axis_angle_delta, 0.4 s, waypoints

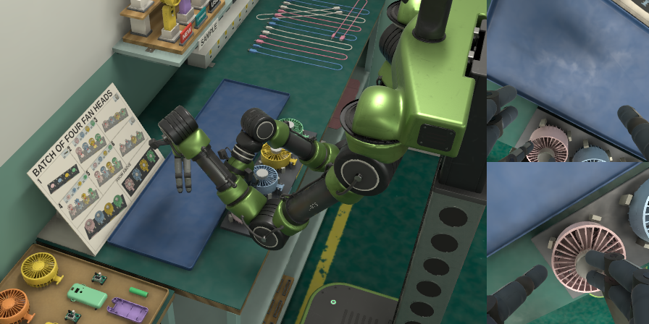R 430 80 98, 0 -1 -100, -43 -90 1, 39, tips 0 -30 145, 12 26 148, -12 26 148. L 582 105 166, 0 0 -100, 42 -91 0, 103, tips 0 61 146, 12 -59 146, -12 -59 147. Base. Camera -18 1197 1348, 27 -68 -68, -93 -36 0

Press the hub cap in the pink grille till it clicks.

right position: 6.8 -9.1 5.6; rotation: 0.07 -0.02 -1.00 7.3; gripper: 4.1; thumb: 0.0 0.0 0.0; index: 0.0 0.3 -0.1; middle: 0.0 0.2 -0.1
left position: -0.1 0.0 0.1; rotation: 0.69 -0.19 -0.69 0.1; gripper: 10.3; thumb: 0.0 0.0 0.0; index: 0.0 0.0 0.0; middle: 0.0 0.0 0.0
base: 0.0 0.0 0.0
